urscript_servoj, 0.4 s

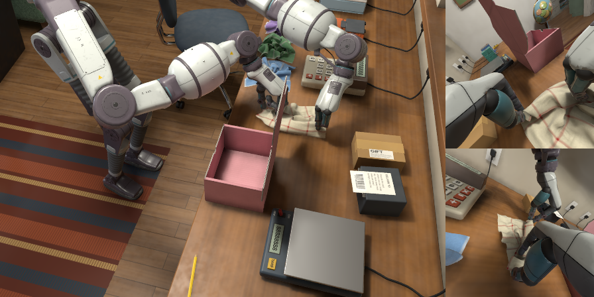R joints 66 25 -64 101 13 -87 72, 719 -10 778, 0 -1 -100, 98 -19 1, 20, tips 22 30 153, 23 86 155, 9 54 93. L joints 86 2 -43 32 74 -75 -75, 899 -40 805, -1 0 -100, -3 100 0, 0, tips 20 -47 153, 25 -66 155, 9 -56 79. Torso joints 476. Base. Camera 1004 -1024 1743, -28 60 -75, 91 42 0
servoj([1.1444, 0.4395, -1.1116, 1.7643, 0.2229, -1.5184, 1.2492]) # right
rq_move(212) # right
set_thumb([0.022, 0.030, 0.153]) # right
set_index([0.023, 0.086, 0.155]) # right
set_middle([0.009, 0.054, 0.093]) # right
servoj([1.4972, 0.0303, -0.7511, 0.5529, 1.2890, -1.3092, -1.3066]) # left
rq_move(255) # left
set_thumb([0.020, -0.047, 0.153]) # left
set_index([0.025, -0.066, 0.155]) # left
set_middle([0.009, -0.056, 0.079]) # left
set_torso([0.476])
set_base([0.000, 0.000, 0.0000])

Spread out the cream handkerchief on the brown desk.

servoj([1.1428, 0.4356, -1.1123, 1.7560, 0.2215, -1.5147, 1.2517]) # right
rq_move(219) # right
set_thumb([0.022, 0.033, 0.153]) # right
set_index([0.023, 0.083, 0.155]) # right
set_middle([0.008, 0.054, 0.093]) # right
servoj([1.4970, 0.0297, -0.7509, 0.5512, 1.2894, -1.3088, -1.3079]) # left
set_thumb([0.022, -0.060, 0.149]) # left
set_index([0.027, -0.052, 0.151]) # left
